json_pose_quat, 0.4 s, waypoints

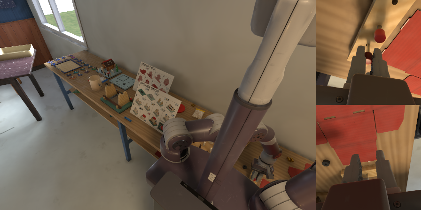R 357 -369 162, -1 20 -98, -100 0 1, 25. L 395 -168 63, -19 -5 -98, 25 -97 0, 13. Base. Camera -297 -21 993, 57 49 -65, 65 -76 0
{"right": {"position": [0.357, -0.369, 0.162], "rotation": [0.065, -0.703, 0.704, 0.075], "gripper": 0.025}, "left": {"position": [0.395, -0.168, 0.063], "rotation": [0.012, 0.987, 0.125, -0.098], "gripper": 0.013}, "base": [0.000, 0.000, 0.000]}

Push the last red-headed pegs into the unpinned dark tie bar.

{"right": {"position": [0.390, -0.289, 0.146], "rotation": [0.067, -0.701, 0.707, 0.073], "gripper": 0.029}, "left": {"position": [0.372, -0.120, 0.103], "rotation": [0.011, 0.987, 0.124, -0.099], "gripper": 0.000}}
